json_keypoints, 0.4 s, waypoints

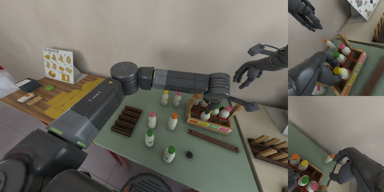R 604 -258 236, 0 0 -100, 100 8 0, 36, tips 15 22 125, 23 72 126, 6 72 126, -10 40 66, -21 39 60. L 495 -164 122, 0 -1 -100, -88 48 0, 21, tips 15 -28 125, 24 -65 126, 6 -64 125, -10 -43 56, -22 -42 51. Base. Camera 102 28 514, 67 27 -69, 35 -94 -2
{"right": {"points": [604.2, -258.7, 356.3, 576.5, -260.5, 236.3, 632.2, -255.9, 236.3], "thumb": [15.2, 21.5, 124.6], "index": [23.4, 72.4, 125.5], "middle": [6.0, 72.3, 125.6], "ring": [-9.8, 39.9, 66.0], "little": [-21.4, 38.8, 59.5]}, "left": {"points": [495.5, -163.6, 242.0, 477.1, -154.4, 121.9, 513.4, -174.4, 122.0], "thumb": [14.6, -27.9, 125.1], "index": [24.4, -64.5, 126.1], "middle": [6.4, -64.2, 125.3], "ring": [-10.1, -43.0, 56.0], "little": [-21.8, -41.8, 51.1]}, "base": [0.0, 0.0, 0.000]}

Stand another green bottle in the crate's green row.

{"right": {"points": [602.6, -257.2, 356.5, 574.8, -259.1, 236.4, 630.7, -254.5, 236.5], "thumb": [15.3, 21.3, 124.6], "index": [23.4, 72.8, 125.5], "middle": [6.0, 72.4, 125.6], "ring": [-9.9, 39.8, 66.0], "little": [-21.2, 38.8, 59.5]}, "left": {"points": [497.5, -145.9, 304.3, 476.3, -134.8, 184.3, 518.2, -158.7, 184.4], "thumb": [14.6, -25.8, 124.2], "index": [23.9, -66.8, 125.1], "middle": [6.4, -67.7, 125.3], "ring": [-10.1, -41.7, 60.3], "little": [-21.8, -40.5, 55.3]}}
